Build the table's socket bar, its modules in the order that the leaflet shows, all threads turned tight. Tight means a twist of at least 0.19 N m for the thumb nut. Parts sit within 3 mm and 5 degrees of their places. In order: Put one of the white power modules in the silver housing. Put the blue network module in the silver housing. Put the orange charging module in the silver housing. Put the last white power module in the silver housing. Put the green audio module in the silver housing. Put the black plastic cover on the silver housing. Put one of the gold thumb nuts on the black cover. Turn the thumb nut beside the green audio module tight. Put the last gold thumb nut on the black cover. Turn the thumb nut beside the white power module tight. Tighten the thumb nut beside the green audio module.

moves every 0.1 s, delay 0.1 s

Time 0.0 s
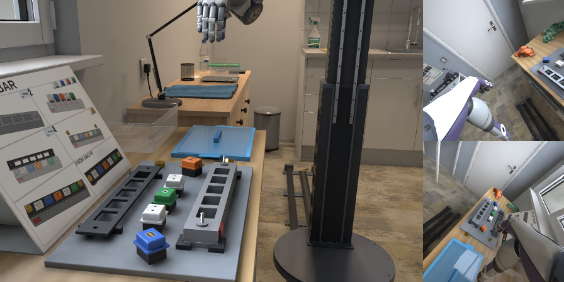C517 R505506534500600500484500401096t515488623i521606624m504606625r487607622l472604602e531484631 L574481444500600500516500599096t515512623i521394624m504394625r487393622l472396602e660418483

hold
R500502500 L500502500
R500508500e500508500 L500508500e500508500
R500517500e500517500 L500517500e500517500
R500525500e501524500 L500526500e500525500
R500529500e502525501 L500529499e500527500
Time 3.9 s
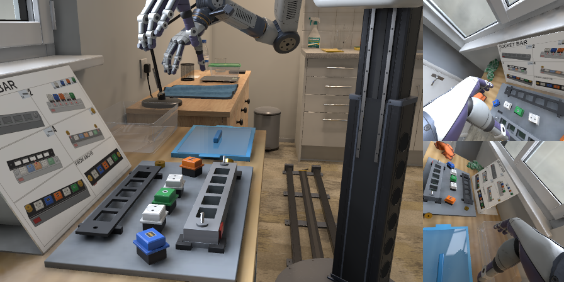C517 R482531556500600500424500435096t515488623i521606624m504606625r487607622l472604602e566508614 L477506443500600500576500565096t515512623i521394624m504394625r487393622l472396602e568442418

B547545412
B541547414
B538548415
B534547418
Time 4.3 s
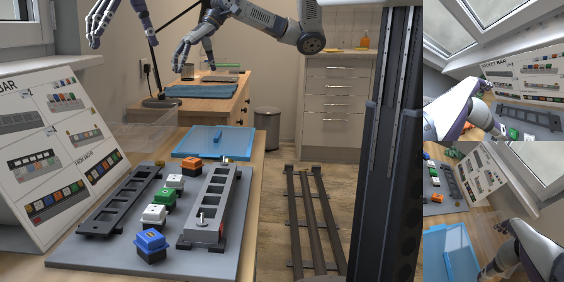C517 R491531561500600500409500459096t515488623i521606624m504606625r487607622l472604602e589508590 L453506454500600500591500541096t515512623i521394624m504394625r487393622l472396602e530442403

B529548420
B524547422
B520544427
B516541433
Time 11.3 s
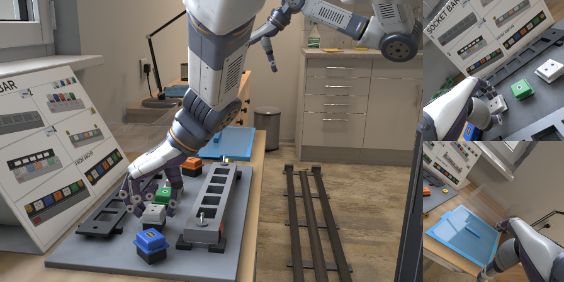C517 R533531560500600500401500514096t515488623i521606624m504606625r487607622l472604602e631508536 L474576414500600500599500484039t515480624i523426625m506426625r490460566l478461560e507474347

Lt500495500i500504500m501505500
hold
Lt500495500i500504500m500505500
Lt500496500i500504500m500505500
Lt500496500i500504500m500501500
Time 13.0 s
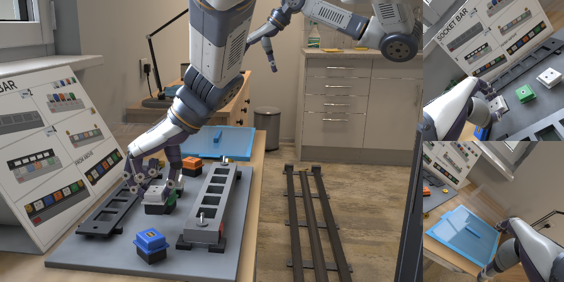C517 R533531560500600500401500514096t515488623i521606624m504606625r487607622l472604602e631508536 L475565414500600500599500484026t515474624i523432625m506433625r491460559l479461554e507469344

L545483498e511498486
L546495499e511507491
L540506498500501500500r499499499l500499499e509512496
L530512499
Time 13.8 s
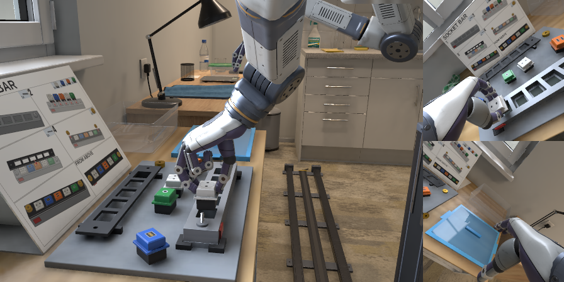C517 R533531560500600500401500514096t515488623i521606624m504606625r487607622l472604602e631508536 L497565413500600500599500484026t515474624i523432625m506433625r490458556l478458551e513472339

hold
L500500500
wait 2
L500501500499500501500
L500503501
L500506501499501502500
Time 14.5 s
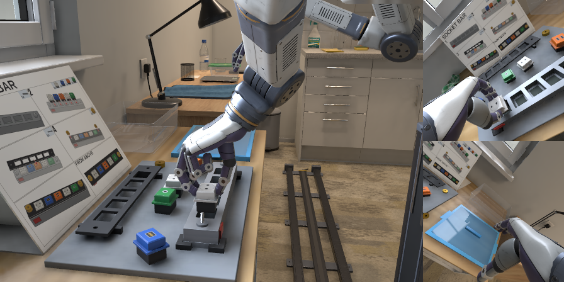C517 R533531560500600500401500514096t515488623i521606624m504606625r487607622l472604602e631508536 L497566413499600500599501483026t515474624i523432625m506433625r490457556l478458551e512473340

L499506500
L500506500
L500506500
L500507500
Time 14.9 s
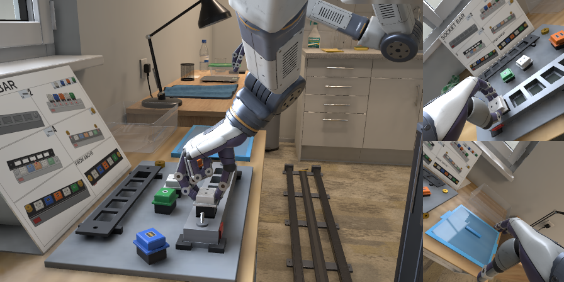C517 R533531560500600500401500514096t515488623i521606624m504606625r487607622l472604602e631508536 L497569414498600499598502483026t515474624i523432625m506433625r490457556l478458551e512475341

L500507500
L500507500
L500506500
L500506500
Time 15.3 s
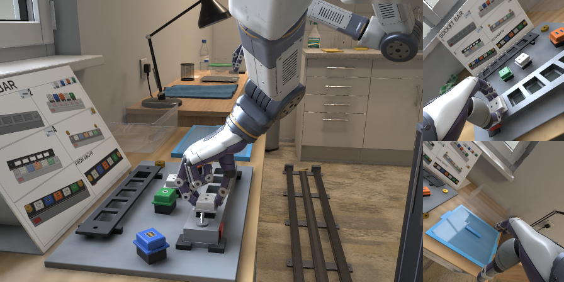C517 R533531560500600500401500514096t515488623i521606624m504606625r487607622l472604602e631508536 L497571413498600499598502483026t515474624i523432625m506433625r490457556l478458551e513476341

L500506500
L500507500e497502504
L500505500
hold
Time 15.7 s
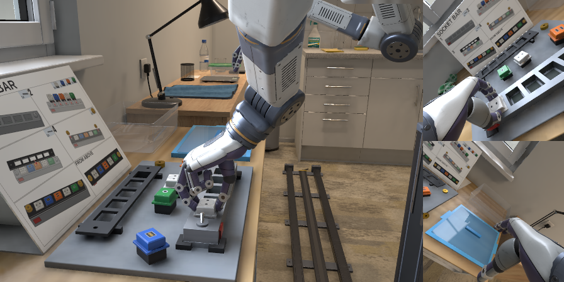C517 R533531560500600500401500514096t515488623i521606624m504606625r487607622l472604602e631508536 L497573414498600499598502483026t515474624i523432625m506433625r490457556l478458551e513477342

hold
Lt500488497i499506499m500506498
L500499500t500496499i500502499m500502499
L500494500t500501500i500499500m500499500
L499489500500499500500t500503500i500497500m500497500
L498481498500497500500t500505500i500495500m500495500
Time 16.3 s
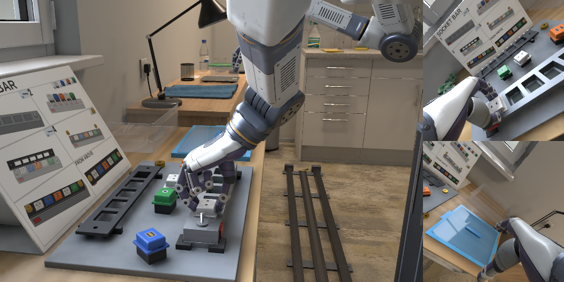C517 R533531560500600500401500514096t515488623i521606624m504606625r487607622l472604602e631508536 L497573413498600499598502483028t515475624i524432625m506432625r490457556l478458551e512477342

L496477495500493500500t500508500i500492500m500492500r500502504l500502504
L491477491500488500500t500506500i500495500m500494500r500501504l500501503
L487483487500484499500t500503500m500497500r500502507l501502506e500490495
L484490484501482499500l500501503e500493497
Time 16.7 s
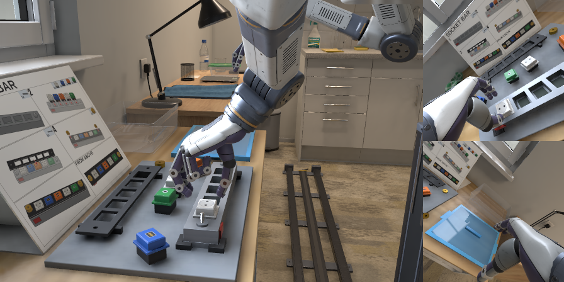C517 R533531560500600500401500514096t515488623i521606624m504606625r487607622l472604602e631508536 L495564411498600499600502494043t515482624i523424625m506424625r490459560l478459554e513473339

L483495483501481500500r500500503l500500503
L483498483500480500500r500500502l500500502
L484499483500481500500r500500502
L484500483500481499500
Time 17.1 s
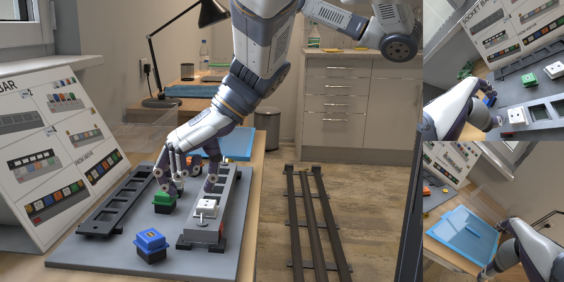C517 R533531560500600500401500514096t515488623i521606624m504606625r487607622l472604602e631508536 L489562405499600500598501519044t515483624i523424625m506424625r490459564l478460558e513472338

L484500483500481499500r500500501l501500501
L482500483500481500500r500500501e498499502
L482500483500481500500e497498502
L482502482500482500500e498499502
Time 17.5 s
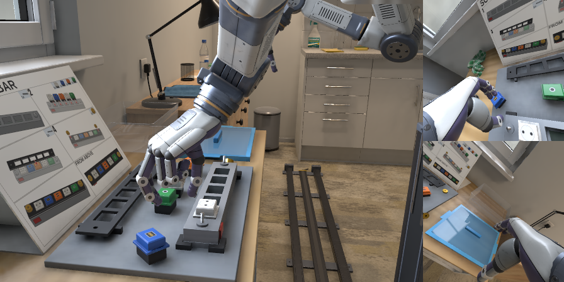C517 R533531560500600500401500514096t515488623i521606624m504606625r487607622l472604602e631508536 L483562399500600500592500540044t515483624i523424625m506424625r490460566l479460559e514472338

L483503482500483500500l500501501e499501502
L487506486500487500500
L491508491500493500500
L496507496
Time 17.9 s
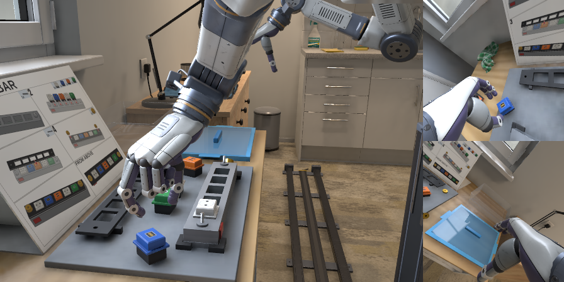C517 R533531560500600500401500514096t515488623i521606624m504606625r487607622l472604602e631508536 L477563393500600500581500559044t515483624i523424625m506424625r490460566l479461560e513472338

hold
L500501500500500500500
hold
hold
L500508500t500497500i500501500m500501500
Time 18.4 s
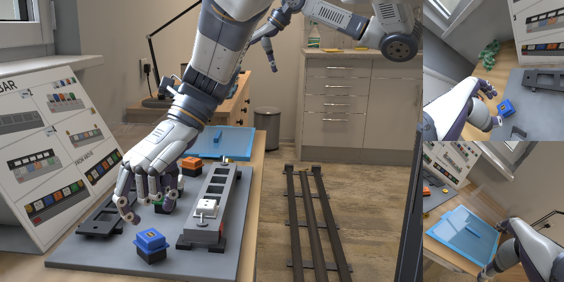C517 R533531560500600500401500514096t515488623i521606624m504606625r487607622l472604602e631508536 L476565392500600500579500561044t515483624i523424625m506424625r490460566l479461560e513473339

L499516501t501492499i500503500m500504499r500500498l500499498
L499522501t500497500i500501500m500502500r500500499l500500499
L499522501500499500500t500492499i500504500m500504499r500500498l500500498
L500520500t499503501i500500501m500499501r500500501l500500501
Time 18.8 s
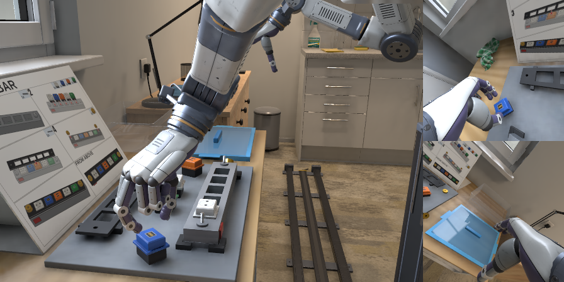C517 R533531560500600500401500514096t515488623i521606624m504606625r487607622l472604602e631508536 L475570392500600500579500561036t516477624i523426625m506426625r490460565l479461559e513476341

L500515500i500499500e497506507
L500509499
hold
L500500500
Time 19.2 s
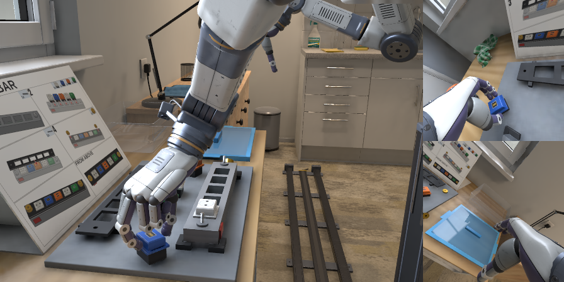C517 R533531560500600500401500514096t515488623i521606624m504606625r487607622l472604602e631508536 L476576392500600500579500561039t515480625i523426625m506426626r490460566l478461559e512478343

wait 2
Lt500494500i500504501m500506500
hold
Lt500494500i500505500m500506500
Lt500495500i500507500m500506500
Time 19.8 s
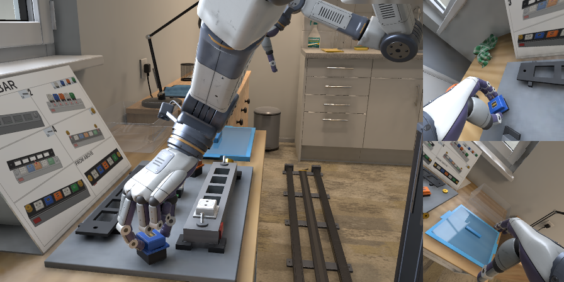C517 R533531560500600500401500514096t515488623i521606624m504606625r487607622l472604602e631508536 L476576392500600500579500561032t515476625i523428626m506430626r490460566l478461559e512478343

Lt500500499i500507499m500501499
Lt501496499i500502499m500503498
Lt501488497i500503498m500505497r500500499l501500499
Lt502481495i499505498m499508497r500500497l501500497
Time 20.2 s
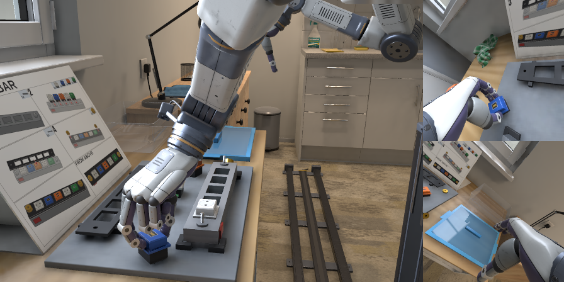C517 R533531560500600500401500514096t515488623i521606624m504606625r487607622l472604602e631508536 L476576392500600500579500561028t514476625i524433626m507432625r490460566l478461559e512478343

L500496500t502481495i499508498m499509498
L500488500r500500497l501500497
L500476501500501500500i499509498m500509497r500500497l501500498
L501466502500503500500l500500498
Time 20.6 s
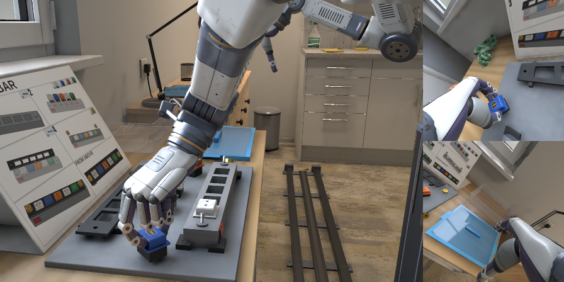C517 R533531560500600500401500514096t515488623i521606624m504606625r487607622l472604602e631508536 L476575392500600500579500561026t515473624i524432625m506433625r490460563l479461556e512478343

L505463508500507500500r500500497l500500498e501481488
L512468517500514500500e499484493
L518478526500519500500t501482495i499508498r500499497l500499498
L521489530500521500500
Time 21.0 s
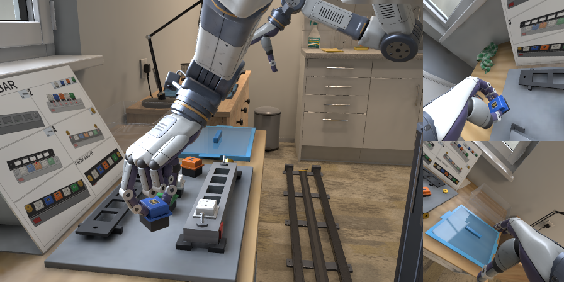C517 R533530560500600500401500514096t515488623i521606624m504606625r487607622l472604602e631508536 L477562395500600500584500554026t515474624i524432625m506433625r491460559l479461554e513472338

L522497531500520499500
L521500531500520499500r499499498l500499499
L521500531500521500500e492504511
L522500530500521500500e492503511
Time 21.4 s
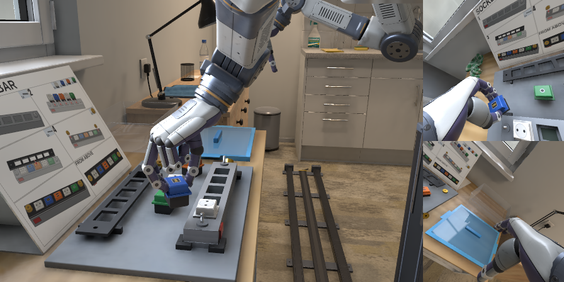C517 R533531560500600500401500514096t515488623i521606624m504606625r487607622l472604602e631508536 L485559406500600500595500530026t515474624i524432625m506433625r490459557l479459552e512472340

L521500531500521500500r500498499l500499499e491504512
L522501532501520500500e492506513
L521504531501519500500e492508515
L519509528500518500500e493509516
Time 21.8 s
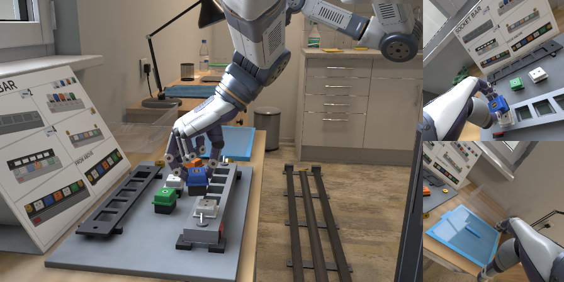C517 R533531560500600500401500514096t515488623i521606624m504606625r487607622l472604602e631508536 L494560418500600500600500503026t515474624i524432625m506433625r490457556l478458551e508474345

L514514520500513500500e495510514
L508516511500507500500
L504513504
L501507501
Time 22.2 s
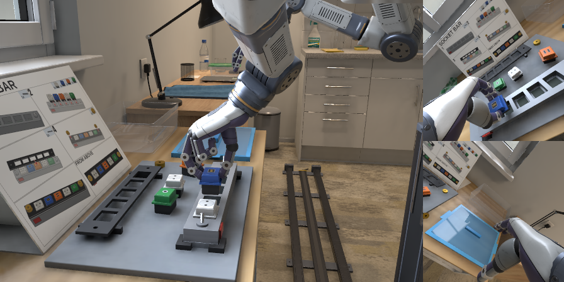C517 R533531560500600500401500514096t515488623i521606624m504606625r487607622l472604602e631508536 L499564426500600499599500485026t515474624i524432625m506433625r490457556l478458551e506478350

L500503500
hold
hold
hold
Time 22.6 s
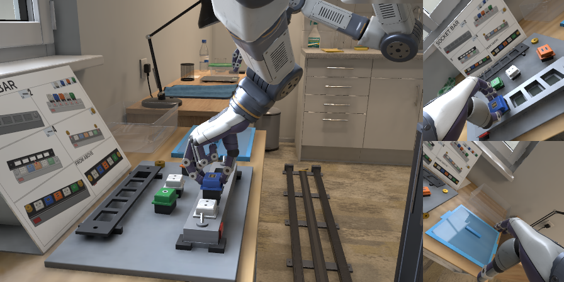C517 R533531560500600500401500514096t515488623i521606624m504606625r487607622l472604602e631508536 L500566427500600500599500484026t515473624i524432625m506433625r490457556l478458551e506479351

L499501499499501500500
L498502499498502501500
L498504499497503501500
L499505499
L500507499
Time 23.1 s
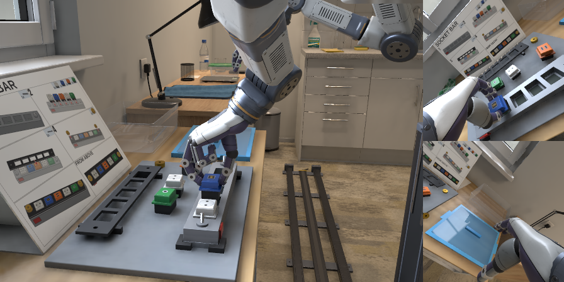C517 R533531560500600500401500514096t515488623i521606624m504606625r487607622l472604602e631508536 L499567426499600498598501482026t515473624i524432625m506433625r490457556l478458551e506479352

L501507500
L501507500
L500506500
L500506500
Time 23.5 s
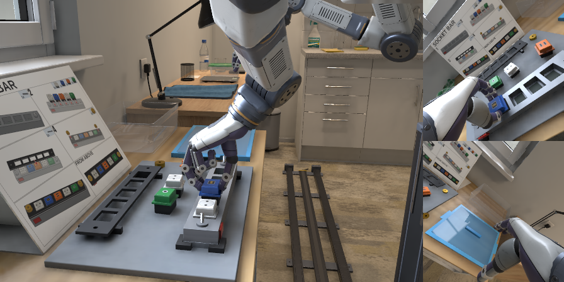C517 R533531560500600500401500514096t515488623i521606624m504606625r487607622l472604602e631508536 L499569426499600497598501481026t515473624i524432625m506433625r490457556l478458551e506480352

L500506501
L500506500
L500507500
L500507500
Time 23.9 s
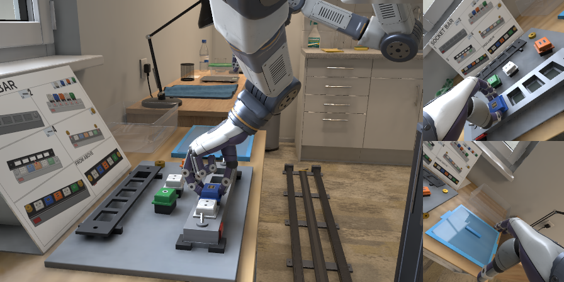C517 R533531560500600500401500514096t515488623i521606624m504606625r487607622l472604602e631508536 L499572426499600497598501481026t515474624i524432625m506433625r490457556l478458551e507482353

L500505500e498501504
hold
hold
hold
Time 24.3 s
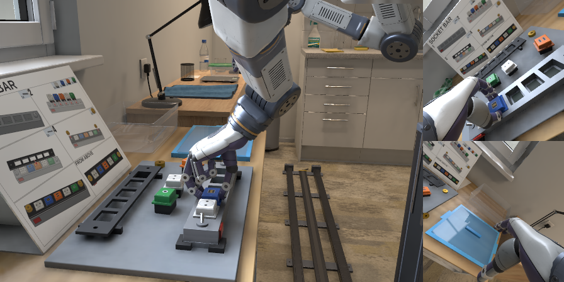C517 R533531560500600500401500514096t515488623i521606624m504606625r487607622l472604602e631508536 L499573426499600497598501481026t515474624i524432625m506433625r490457556l478458551e506482354

Lt500487497i499506499m500507498
L500498500t500495499i500502499m500502499
L500493500t500501500i500499500m500499500
L499487501500499500500t500503500i500497500m500497500
L499478505500495500500t500505500i500495500m500495500
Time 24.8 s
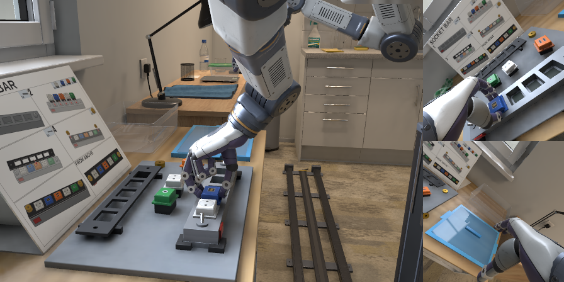C517 R533531560500600500401500514096t515488623i521606624m504606625r487607622l472604602e631508536 L499571426499600497598501482030t515476624i524431625m507431625r490457556l478458551e506481353

L497473511500491500500t500508500i500492500m500492500r500502504l500502504
L496477522500486500500t500506500i500495500m500494500l500501503e490505521
L494485530500482500500r500502507l501502506e489513534
L493494535500480500500r500501504l500500503e491520542
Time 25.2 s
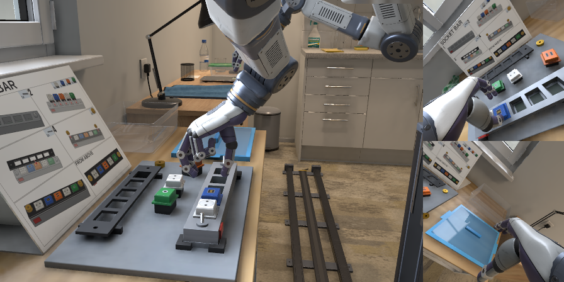C517 R533530560500600500401500514096t515488623i521606624m504606625r487607622l472604602e631508536 L498563431499600497600501495043t515482624i524424625m507424625r490459559l478459554e505481356

L493498535501479500500r500500504l500500503e495522543
L494500533501479500500r500500502l500500502
L494500532501479501500r500500502
L494500532500480501500r500500502
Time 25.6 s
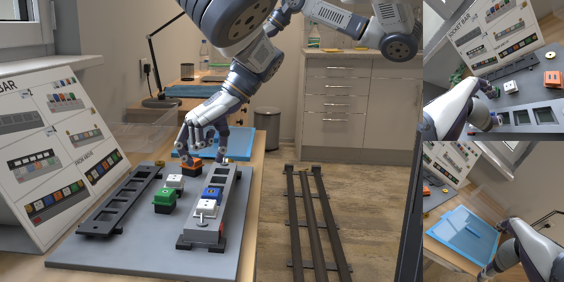C517 R533531560500600500401500514096t515488623i521606624m504606625r487607622l472604602e631508536 L495562444500600498597500522044t515483624i524424625m507423625r490459564l478460558e502489371

L494500532500480500500l501500501
L493500533500479500500e504514543
L493500533501479500500e505512544
L494500533501479501500r500501500l500501501e507510544
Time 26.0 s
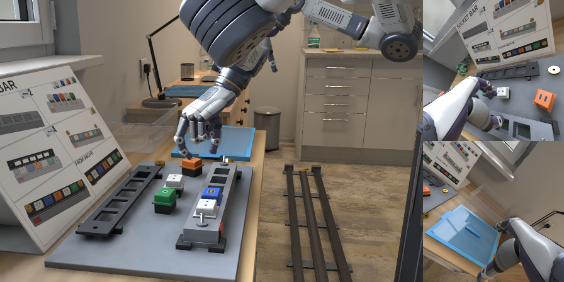C517 R533531560500600500401500514096t515488623i521606624m504606625r487607622l472604602e631508536 L493562457500600498588501548044t515483624i524424625m507423625r490459566l479460559e504496387

L494500533500479500500
L494499533500479500500
L493500534500480500500
L493501534501481501500
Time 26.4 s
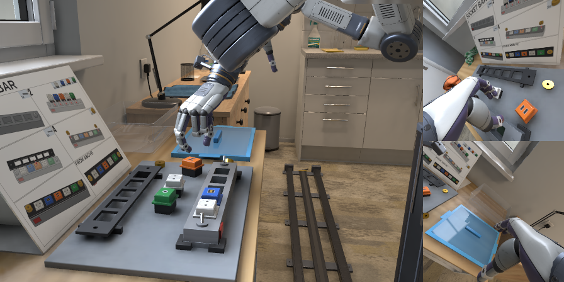C517 R533531560500600500401500514096t515488623i521606624m504606625r487607622l472604602e631508536 L491562469501600499571500570044t515483624i524424625m507423625r490460566l479461560e507500404

L493503533501483501500
L496506525501488501500
L497509515500493500500
L498507506
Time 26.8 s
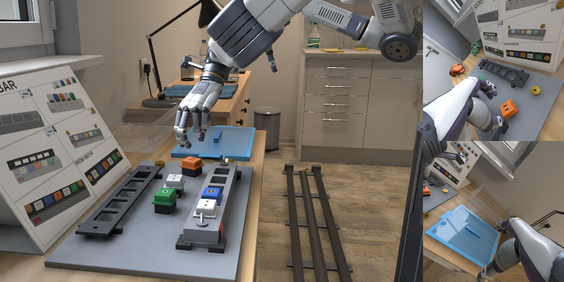C517 R533531560500600500401500514096t515488623i521606624m504606625r487607622l472604602e631508536 L489564480500600500556500583044t515483624i524424625m507423625r490460566l479461560e513500421

hold
hold
L500500500
hold
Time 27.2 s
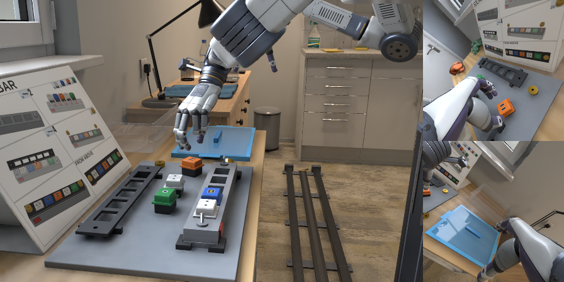C517 R533531560500600500401500514096t515488623i521606624m504606625r487607622l472604602e631508536 L488565481500600500555500584044t515483624i524424625m507423625r490460566l479461560e514500423

hold
L499508500t500497500i500501500m500502500
L499516500t501491499i500504500m500504499r500499498l500499498
L499523500t500496500i500501500m500502500r500499500l500500499e506502505
L499523500t500501500r500500501
L499520499501499501500i500499500l501500501
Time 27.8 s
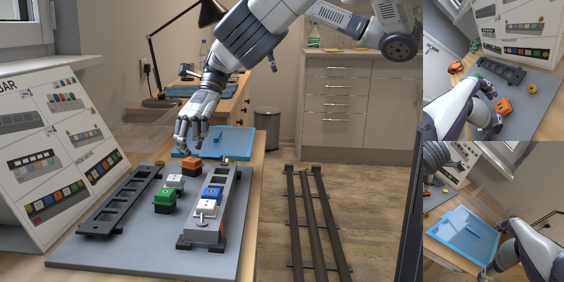C517 R533531560500600500401500514096t515488623i521606624m504606625r487607622l472604602e631508536 L488571481500600500555500584036t515477624i524426625m507426625r490459565l478461559e516501425

L500515499
L500509500
L500504500500500500500
hold
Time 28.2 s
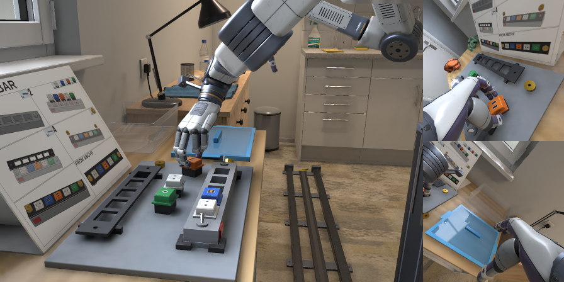C517 R533531560500600500401500514096t515488623i521606624m504606625r487607622l472604602e631508536 L488576481500600500554500584040t515481624i524425625m507426625r490460566l479461560e518502426

hold
Lt500495500i500505500m500505500
hold
Lt500495500i500505500m500505500
Lt500496500i500505500m500505500
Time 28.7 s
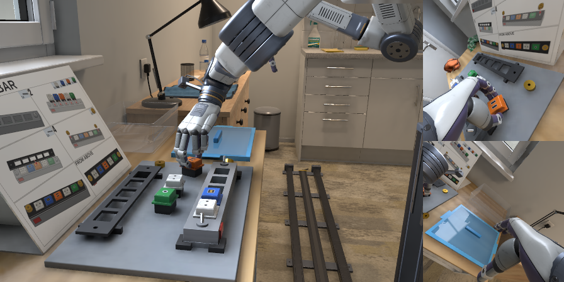C517 R533531560500600500401500514096t515488623i521606624m504606625r487607622l472604602e631508536 L488577481500600500554500584033t515477624i524429625m507429625r490460566l479461560e518502426

Lt500496500i500505500m500505500
Lt500501500i500501500m500501500
Lt501493498i499502499m499503498r500500499l500500499
Lt501486496i499505498m499506497r500500497l500500497
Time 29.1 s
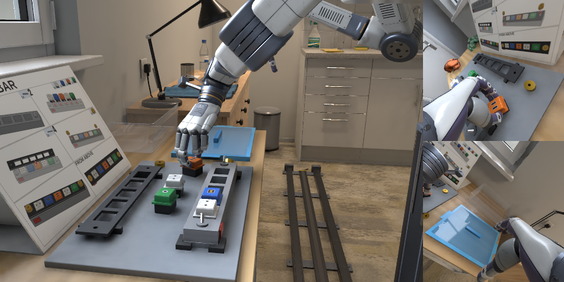C517 R533531560500600500401500514096t515488623i521606624m504606625r487607622l472604602e631508536 L487576481500600500554500584029t515476625i524432626m507432626r490460566l479461560e518502426

L500499501t502482495i499507498m499508497
L500492500t501484496i499508498m500509497r500500497l501500497
L500484500r500500497
L500473499500501500500m500510496r500500497l500500498
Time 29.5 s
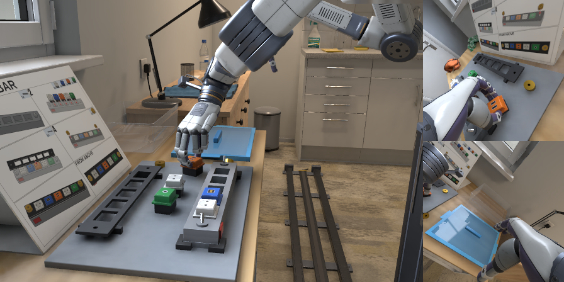C517 R533531560500600500401500514096t515488623i521606624m504606625r487607622l472604602e631508536 L488576481500600500554500584027t515474624i523432625m506431626r490460563l479461556e517502426

L501467498500503500500r500500497l500500498
L502467492500509500500e482492479
L504473486500514500500r500499497l500499498
L506482480499518500500
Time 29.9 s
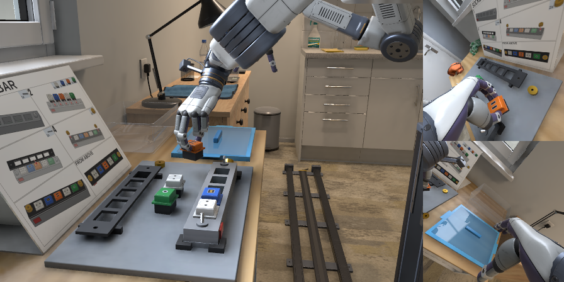C517 R533531560500600500401500514096t515488623i521606624m504606625r487607622l472604602e631508536 L488564480500600501558500581027t515474624i523433625m506431625r490460560l479461554e513500421

L508489476499519499500
L508495475500519499500r499499498l500499498
L508498474500519500500
L509500474500520500500
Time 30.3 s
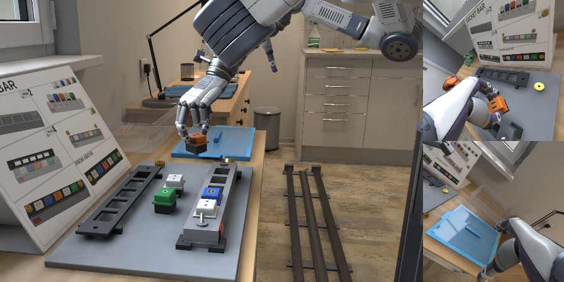C517 R533531560500600500401500514096t515488623i521606624m504606625r487607622l472604602e631508536 L491559471500600500578500563027t515474624i523433625m506431625r490459557l478459551e506498403

L509500475500520500500r500498499l500499500e489491464
L508500475500519500500e490489465
L508500476500519500500e491488466
L508500476500519500500e494487466
